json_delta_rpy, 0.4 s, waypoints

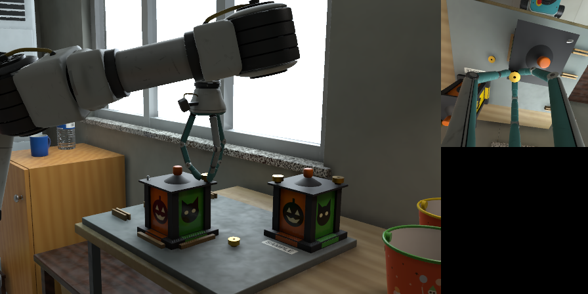R 476 -184 964, 0 0 -100, 37 93 0, 21, tips 0 -16 198, 16 7 199, -14 9 199. Base. Camera -244 -947 1224, 70 70 -18, 71 -71 1

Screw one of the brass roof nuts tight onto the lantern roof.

{"arm": {"position": {"x": -0.4, "y": -0.5, "z": -0.2}, "rotation": {"roll": 0.1, "pitch": 0.1, "yaw": 11.9}, "grip": 0.13, "thumb": {"thumb_x": 0.0, "thumb_y": -1.4, "thumb_z": 0.1}, "index": {"index_x": 1.1, "index_y": 0.1, "index_z": 0.0}, "middle": {"middle_x": -1.3, "middle_y": 0.5, "middle_z": 0.0}}, "base": {"forward": 0.0, "left": -0.1, "turn_left": 0.0}}
